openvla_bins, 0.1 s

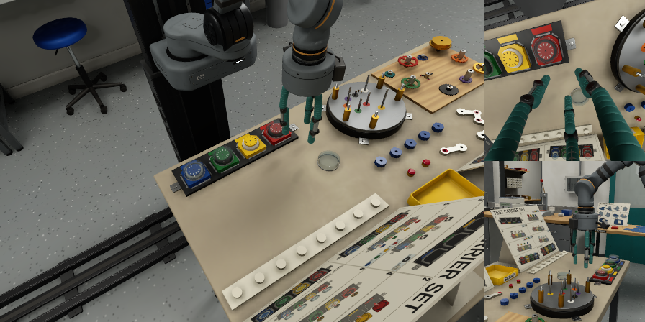R 143 -78 755, 8 62 78, 48 -71 51, 59. Base. Camera 616, -8 -63 -77

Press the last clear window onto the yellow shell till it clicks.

142 138 122 128 128 128 118 128 128 128
